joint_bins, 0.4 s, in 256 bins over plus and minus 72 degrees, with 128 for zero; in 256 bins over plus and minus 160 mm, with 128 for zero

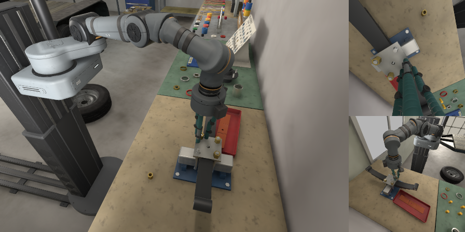R joints -48 70 71 34 -27 90 29, 640 -80 161, -1 0 -100, -98 -22 1, 28. Torso joints 887. Base. Camera 633 -539 669, -14 72 -68, 98 21 2

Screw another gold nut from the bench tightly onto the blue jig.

132 123 122 141 131 119 47 56 128 128 128 128
